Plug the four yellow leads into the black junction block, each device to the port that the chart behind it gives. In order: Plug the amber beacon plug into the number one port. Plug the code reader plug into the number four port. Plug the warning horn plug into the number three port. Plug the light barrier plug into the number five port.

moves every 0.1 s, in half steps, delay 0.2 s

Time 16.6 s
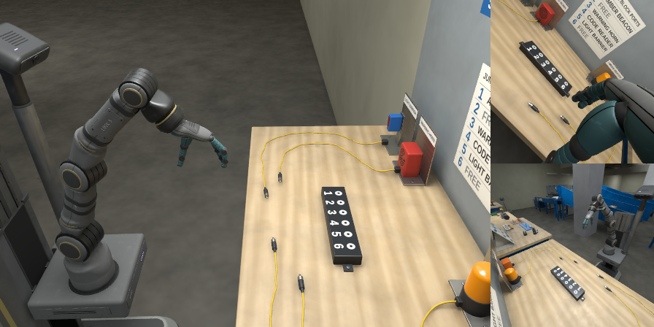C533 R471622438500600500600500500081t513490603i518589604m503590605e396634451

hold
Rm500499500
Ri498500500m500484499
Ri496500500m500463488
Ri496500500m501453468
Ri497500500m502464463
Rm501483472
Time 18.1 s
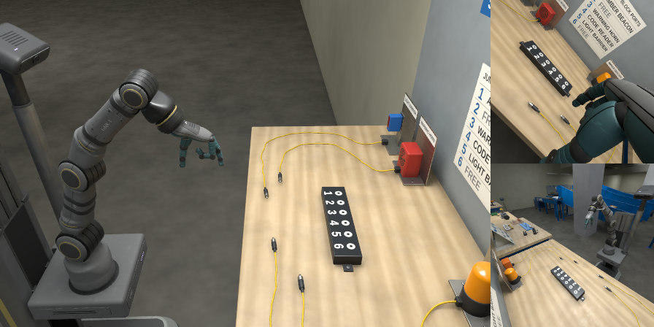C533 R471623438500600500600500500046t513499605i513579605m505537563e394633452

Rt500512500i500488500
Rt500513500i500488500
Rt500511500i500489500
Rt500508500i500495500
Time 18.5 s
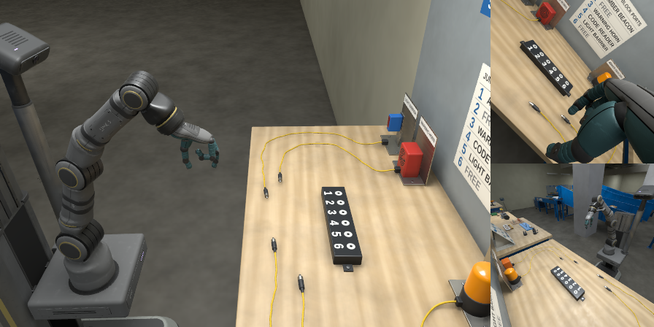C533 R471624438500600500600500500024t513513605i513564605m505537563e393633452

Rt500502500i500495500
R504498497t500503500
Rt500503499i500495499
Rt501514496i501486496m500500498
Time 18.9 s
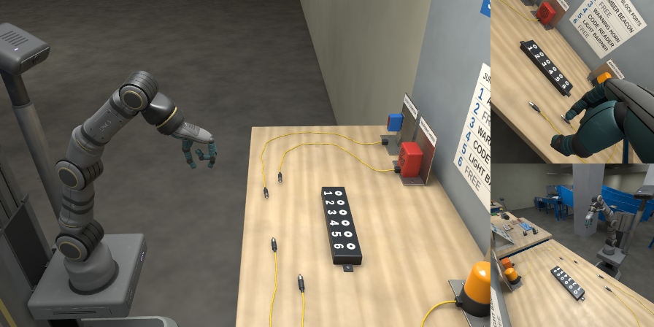C533 R471623438500600500600500500014t513520605i513557605m505537563e393633452

Rt500502500i500498500m500500499
Rt501508498i501493498m500500499
Rt499495502i499508502m500500501
R500498498i499506501
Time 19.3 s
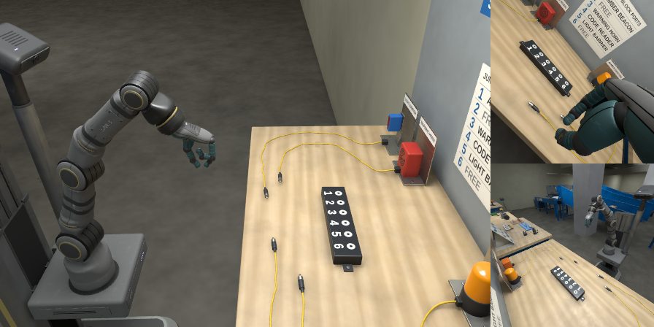C533 R471623438500600500600500500003t513527603i514549604m505537561e394633452

R500492498e500494500
R500482498e500482500
R502468500e500468500
R502456500e500456500
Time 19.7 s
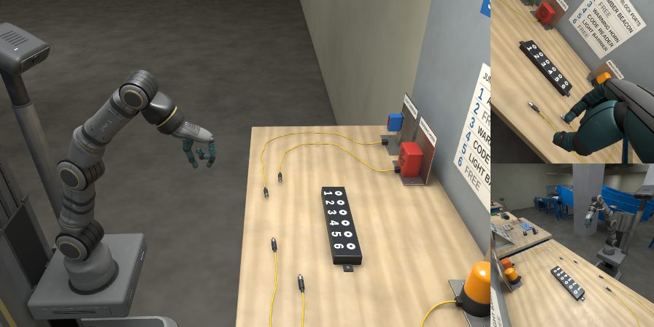C533 R471622438500600500600500500010t513524605i513555605m505537562e394632452

R502444500e510452496
R502436500e519454493
R502436498e519454493
R502442498e512450496
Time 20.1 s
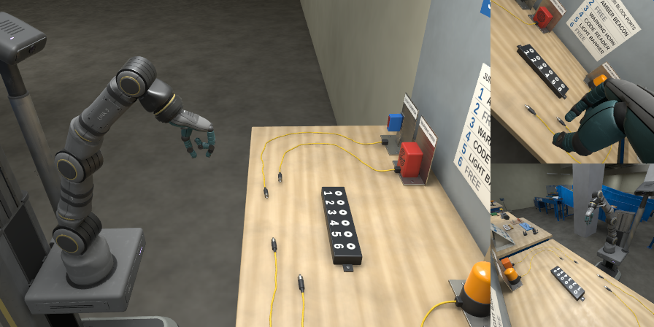C533 R471613438500600500600500500010t512523605i513555605m505537562e396625451

R500446498e504448499
R500450500e498448502
R502448500e502450500
R502450500e496446501
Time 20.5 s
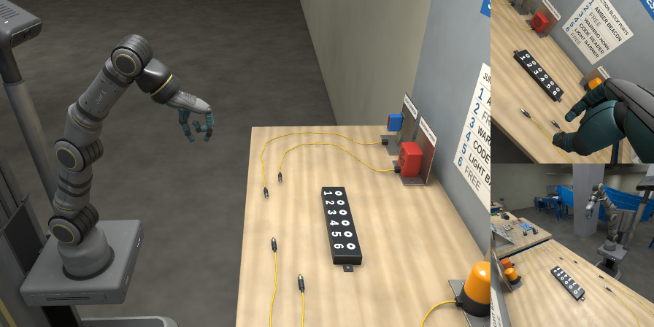C533 R471604438500600500600500500010t512523605i513555605m505537562e397616451

R502448500e498446500
R500448498e498446500
R500446498e502448500
R502448498e500448500
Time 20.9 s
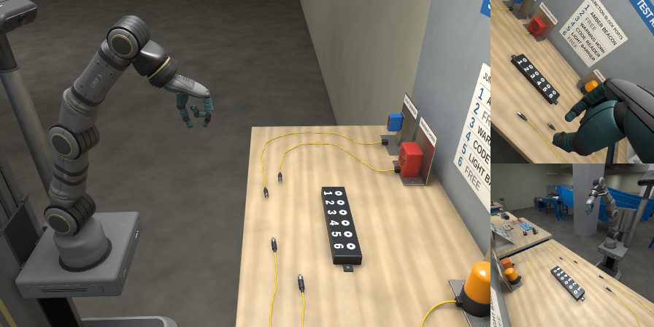C533 R471595438500600500600500500010t512523605i513555605m505537562e397607451

R502448500e502448500
R502450500e498448500
R502448500e500448500
R502448500e498446500
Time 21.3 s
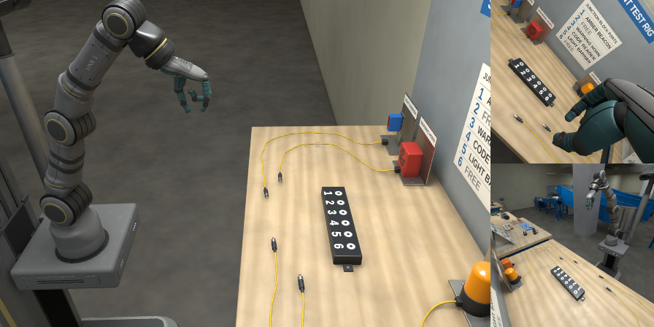C533 R471586438500600500600500500010t512523605i513555605m505537562e397598451

R502450498e494444503
R500456498e481440507
R500468498e477448508
R500480500e484466504
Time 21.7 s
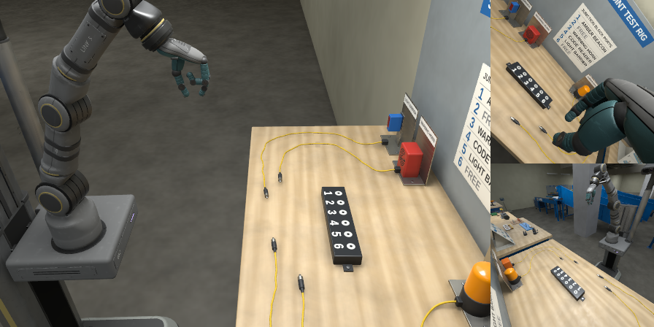C533 R471577438500600500600500500010t512523605i513555605m505537562e396589451

hold
hold
hold
hold
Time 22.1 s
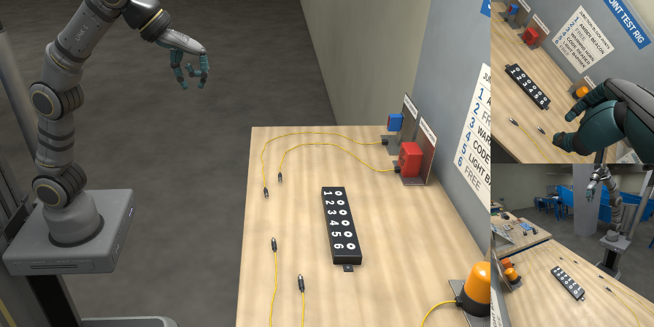C533 R471575438500600500600500500010t512523605i513555605m505537562e394585452

B506501499
B517504497
B532508495
B545511494
B555512493
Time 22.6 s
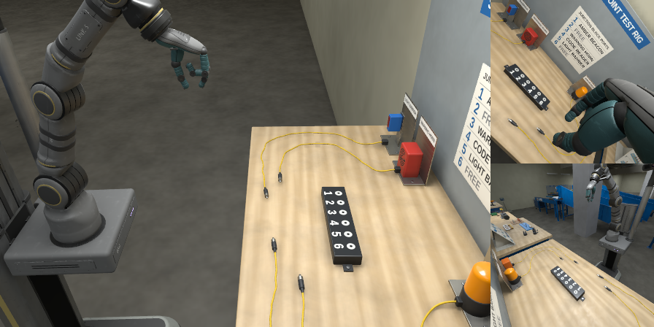C533 R475575438500600500600500500010t512523605i513555605m505537562e401585453

B559513492
B560513491
B556513491
B548511493
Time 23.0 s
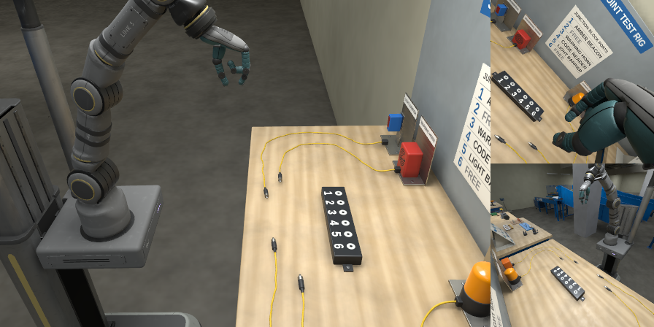C533 R498575441500600500600500498010t512523605i513555605m505537562e424585457

B537508495
B523505497
hold
hold
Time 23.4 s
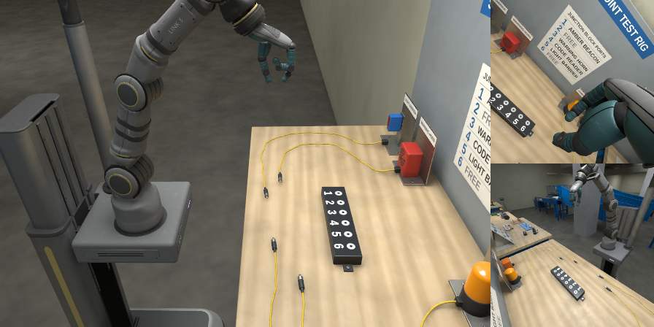C533 R517575443500600500600500496010t512523605i513555605m505537562e440585460

hold
hold
R504502499
hold
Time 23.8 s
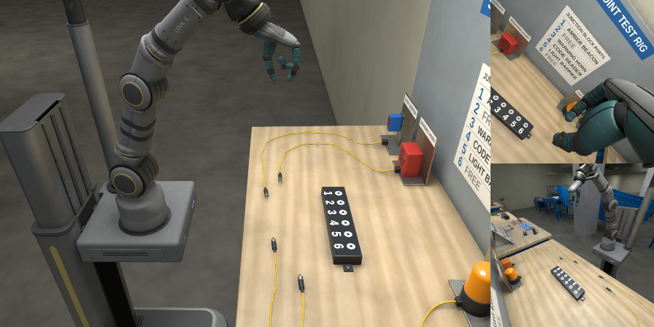C533 R517575443500600500600500496010t512523605i513555605m505537562e440585460

hold
hold
hold
E496509
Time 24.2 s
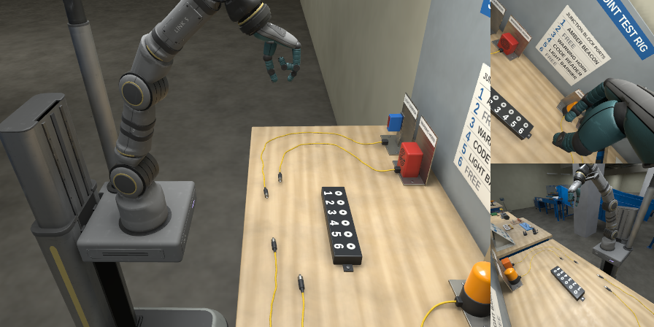C533 R517575443500600500600500496010t512523605i513555605m505537562e440585460

E490524
E485536
E487532
hold
hold
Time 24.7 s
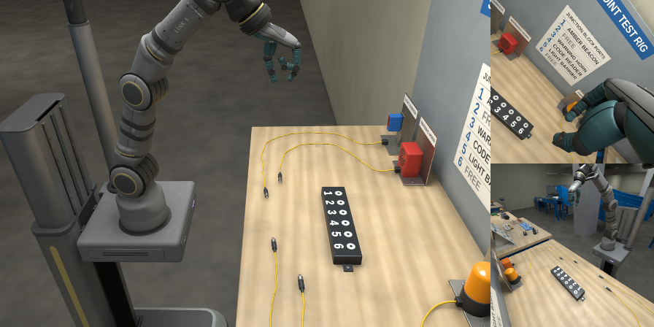C533 R517575443500600500600500496010t512523605i513555605m505537562e440585460

hold
hold
hold
hold
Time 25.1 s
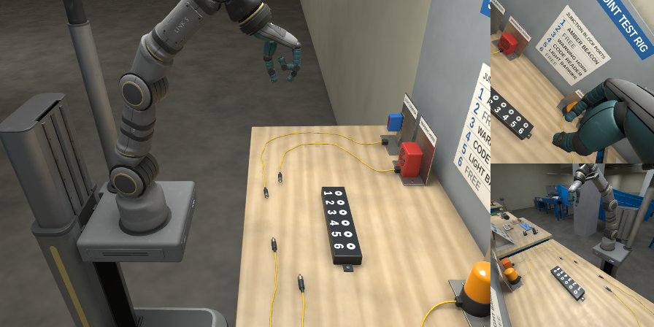C533 R517575443500600500600500496010t512523605i513555605m505537562e440585460

hold
R503500495500502500500
R507502486498506499500
R513504472493514496500
R521504453487522491500
R526504433482532486500
R531504415476538481500
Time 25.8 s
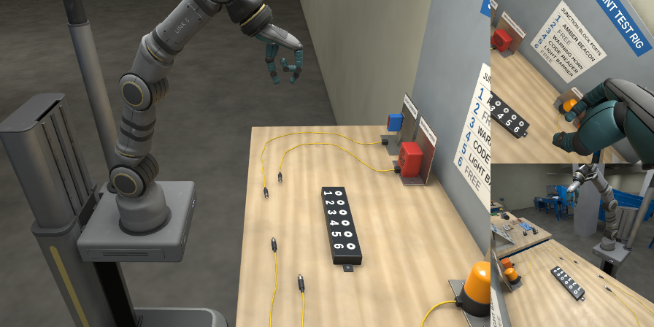C533 R519575439502600496599497489010t512523605i513555605m505537562e440585460

R533500398467542478500
R532494388458542474500
R531484382449540470500e473494501
R530472388439532466500
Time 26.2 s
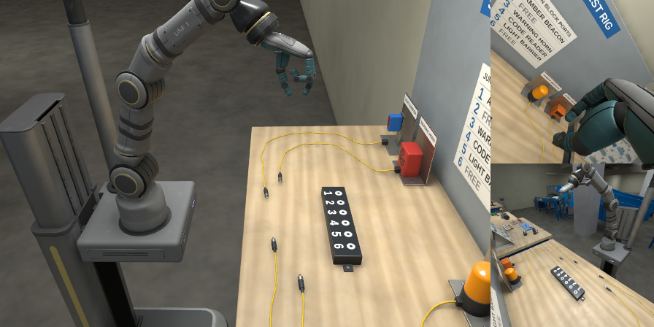C533 R524576422511597478593482468010t512523605i513555605m505537562e438584461

R534458402429522465500
R542450431420506465500
R552448470415488469500
R564456514413466475500
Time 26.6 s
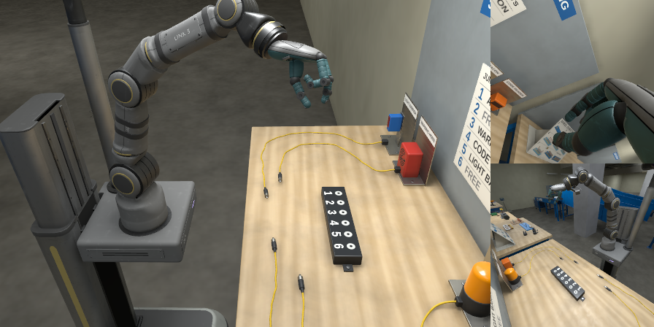C533 R530569404522578441581452467010t512523605i513555605m505537562e433583462

R575480563413446486500
R581522605421428498500
R579580628434414515500
R562646626454408537500e490498511
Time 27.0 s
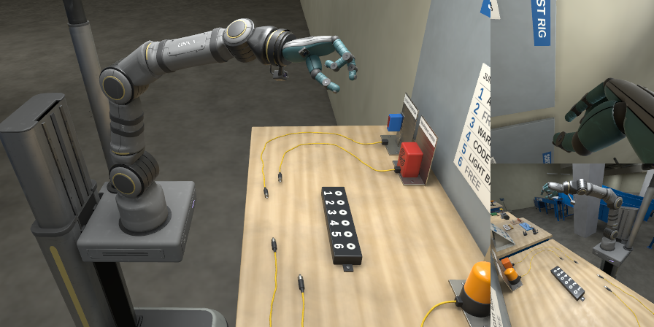C533 R542563410548538421577438517010t512523605i513555605m505537562e428582464

R537718585484412556500
R498800492525432578500
R453860407566460594500
R415848367592492598500
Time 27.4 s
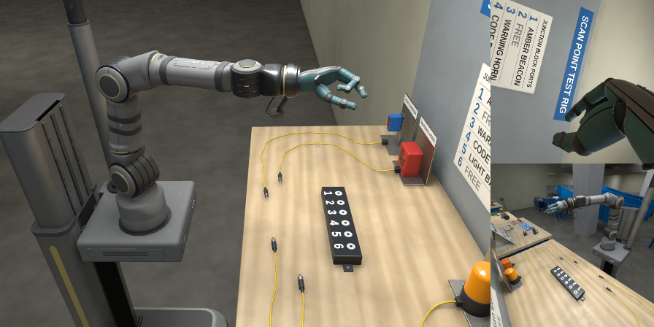C533 R551595426572544446569464562010t512523605i513555605m505537562e428582464

R413784384603514584500e592540409
R431710419600528567500e587548421
R450658445593536554500e582552435
R458630457581538549500e570554442
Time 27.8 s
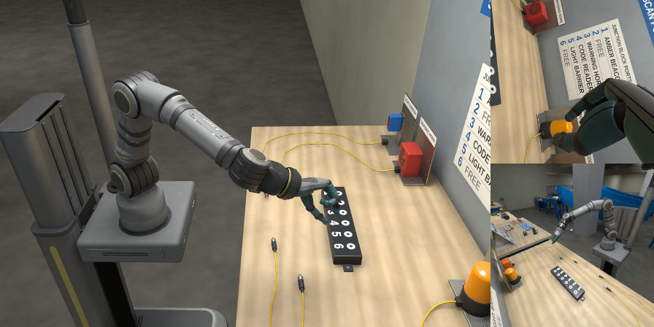C533 R537648408537592487586472544010t512523605i513555605m505537562e442588449

R460612467570536546500e559552451
R462594475559532542500e549550460
R466578480547528535500
R472560487537522530500
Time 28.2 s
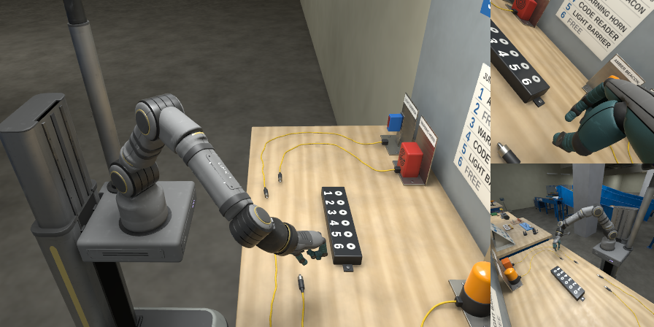C533 R528671402509596528599488511010t512523605i513555605m505537562e453597440

R479544491526516522500
R486526495516510514500
R493512498
R498504499
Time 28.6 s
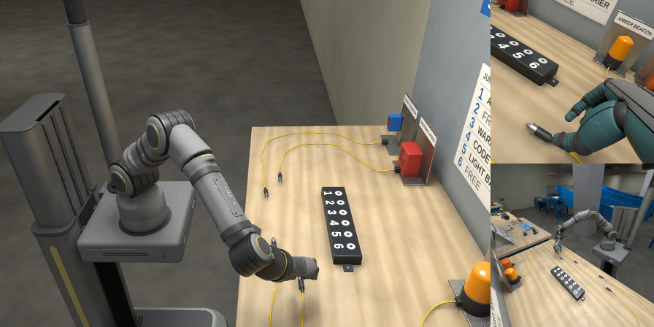C533 R524678401501591542600499501010t512523605i513555605m505537562e457602436

hold
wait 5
R499500502
hold
hold
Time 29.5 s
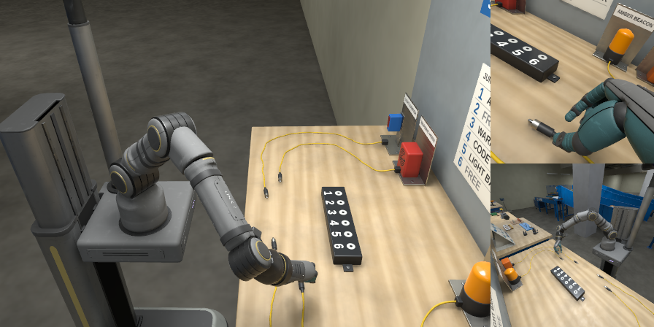C533 R524679401500591542600500501010t512523605i513555605m505537562e457602435

hold
R511520510501500502500
R518542520
R519556526
R513556526
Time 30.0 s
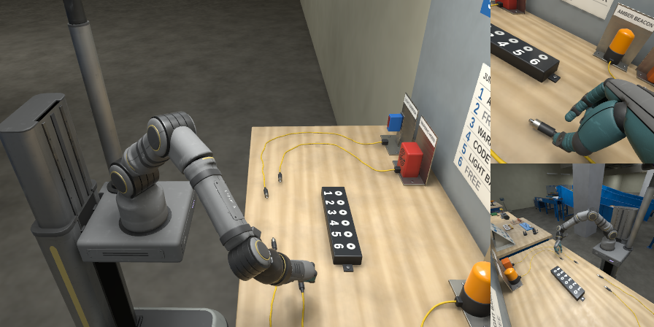C533 R524680402500591542600500501010t512523605i513555605m505537562e458603435

R508546521
R503536518
R501520510
hold
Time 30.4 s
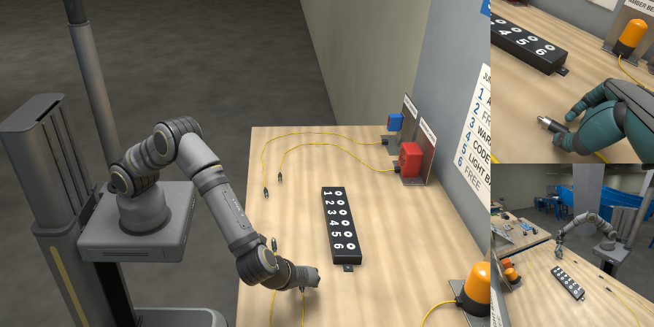C533 R527690406499591542600500501010t512523605i513555605m505537562e461605435

hold
Rt500499500
hold
Rt500503500i500498500
Rt500504500i500496500
hold
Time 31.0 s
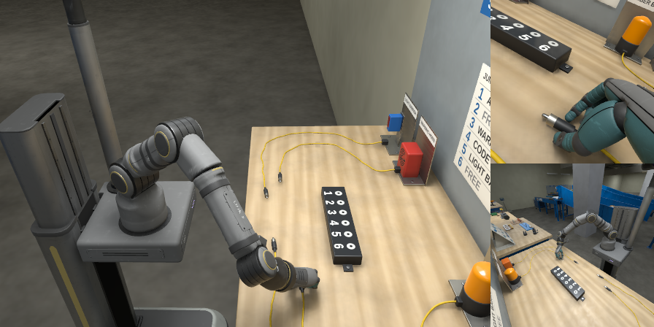C533 R527690407499591542600501501009t513524604i513555605m505537562e461605435

Rt500505500i500496500
Ri501496500
Rt499505500i500496500
Rt499503499i500497499
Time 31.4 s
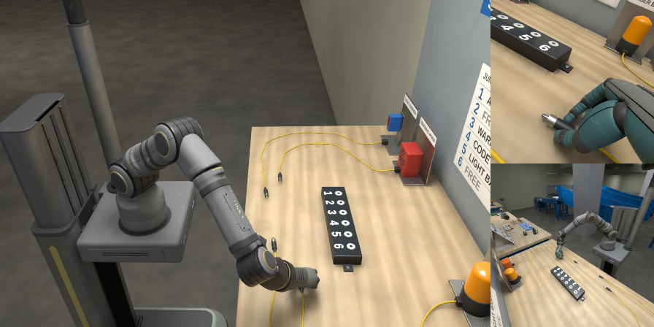C533 R526690407499591542600501501004t513527605i513551605m505537562e461605435

Rt500508497i501492497m500500498
Rt501514495i503487495m500500497
Rt501515495i502487495
Rm500500497
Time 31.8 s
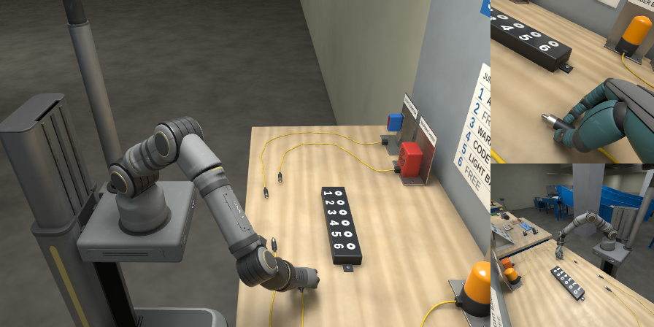C533 R526691407499591542600501501003t514528604i514549605m505537561e461605435

R502502501m500500497
R502496501
R504480501m500500497
R508458500498498499500
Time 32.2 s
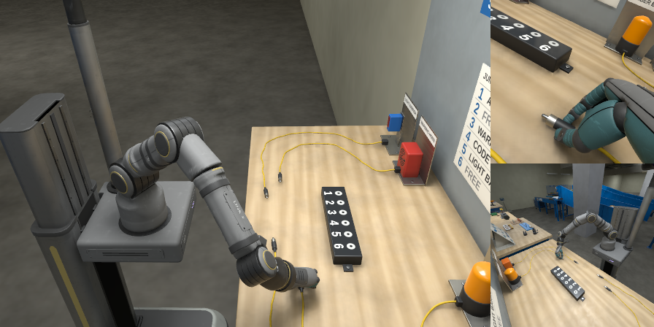C533 R527691407499591542600501501002t514528604i513549605m505537557e461605435

R516436500492494494500t500510497i501492497m500500498
R527426501482488488500t500506498i501495498m500500498
R542426503475482482500
R557432504469478477500m500501499
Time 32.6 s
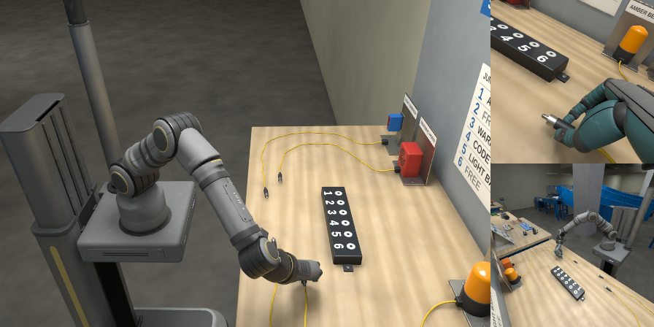C533 R529682407501592539600498504002t513528604i513550605m505537555e459602438

R570442506469476475500
R581452508469476475500
R588462512467476476500
R594468519466476474500t501507498
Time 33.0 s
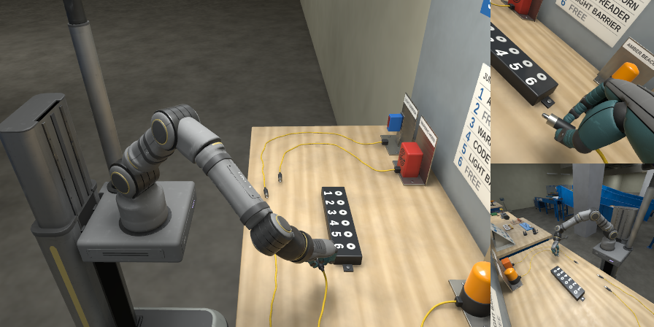C533 R542671407511597520597485521003t513528604i513550605m505538554e460601441

R596474526466476474500t501509498i501492498
R598480534466476474500t501510497i501491497m500500499
R597486545467476476500t501511496i502489496
R592490552467476476500t501513496i502487496
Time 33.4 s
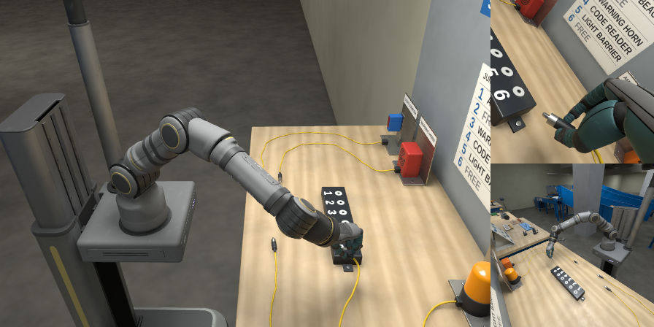C533 R559666412524597502589477538003t513529604i513550605m505538553e465604442

R587492562467476476500t501514495i502486495
R579496572468476473500
R571498582468476473500t501512496i502488496
R561502591466476474500t501510497i502490496
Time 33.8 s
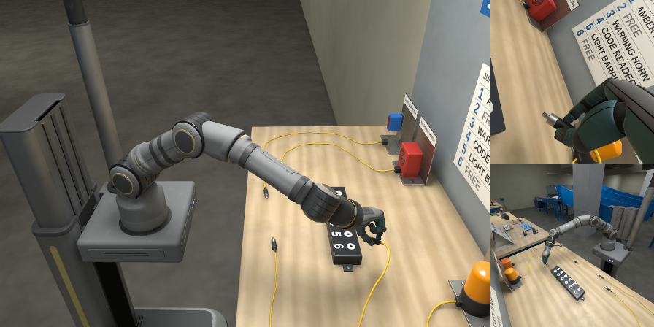C533 R573665420536593490581475553002t513529604i513549605m505538553e470609445

R551502598467476476500t500505498i501494498
R540504603467476476500e501492520
R529506608467476476500m500500501
R517506611466476474500i501495498
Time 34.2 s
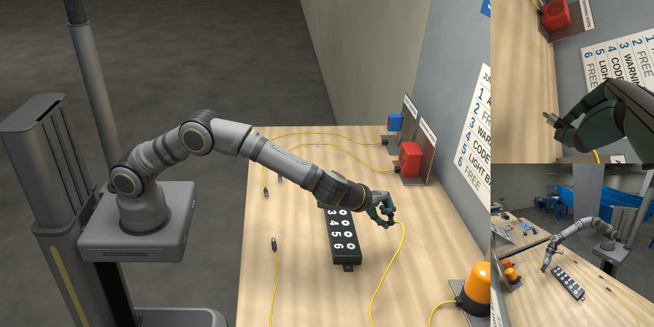C533 R583666436551583479568476569003t514528604i513550605m505538553e472609450

R505506614467476476500
R495508613467476476500
R484508610467476476500
R472510607467474476500
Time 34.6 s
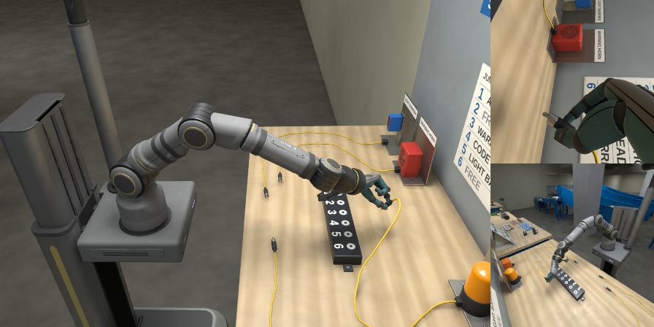C533 R586666455566569472554481582003t514528604i513550605m505538554e470606452

R463510601467474476500
R457510594467474476500
R447508582469478477500
R438508572475484482500
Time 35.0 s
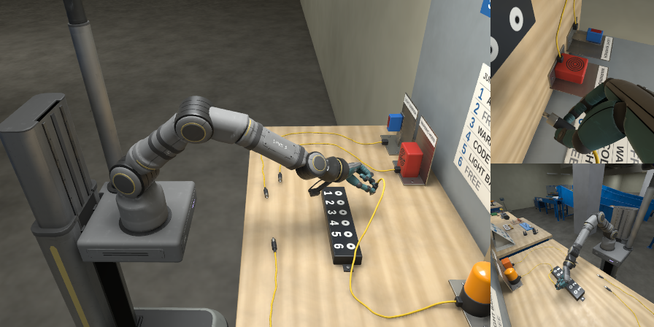C533 R580668474579553471539492592003t514528604i513550605m505538554e468602456

R427510561484490488500
R424512547492496494500t500506499
R430514531
R443514517t501507498i501493498
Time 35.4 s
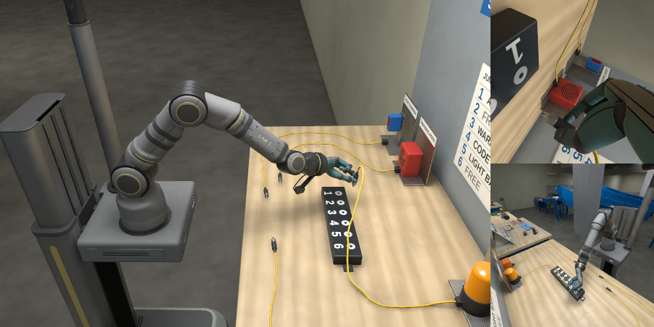C533 R569669485586543472531499595003t514528604i513550605m505538554e462596465

R465512507
R484506500t500506498i500494498
hold
hold
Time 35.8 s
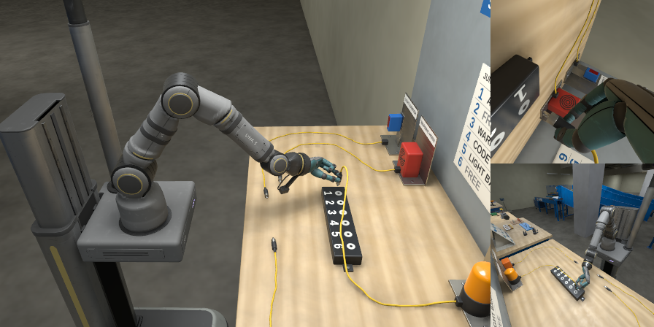C533 R561671487586543472531500595003t514528604i513550605m505538554e459594467

hold
hold
R503512497490500494500
R507524496483502490500
R507530496485502490500
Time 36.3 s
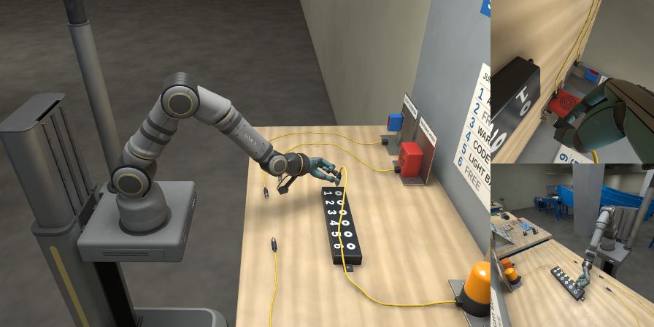C533 R561672487586542471531500595003t514528604i513550605m505538554e459594467

R506526498
R501522498
R499520498
R499514498
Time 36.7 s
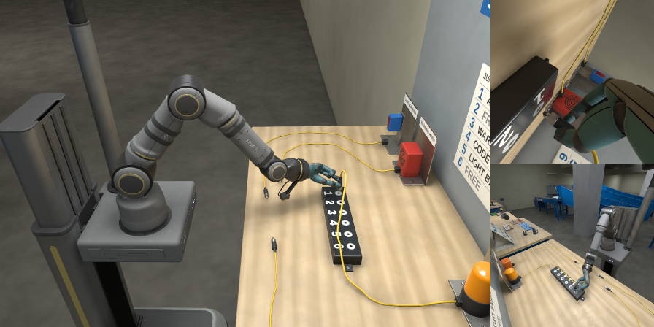C533 R562676487588536468532505594003t514528604i513550605m505538554e463596469

hold
Rt500507498i501493498
Rt500508498i501491498
Rt501510497i502490497m500500499
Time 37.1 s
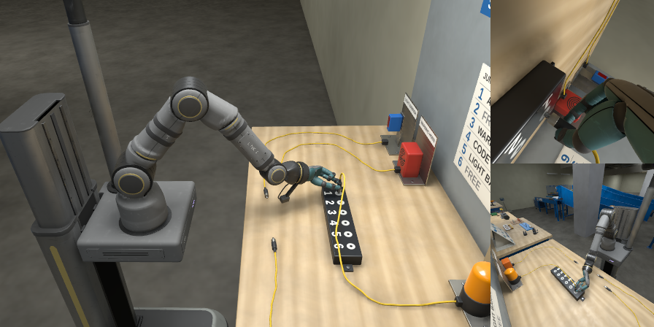C533 R562678487588536468532505594003t513528604i513550605m505538554e464597470

Rt501513496i502486495
R499506498t502520492i504480491
R499510496t502522491i504478489
R499514496i505477489
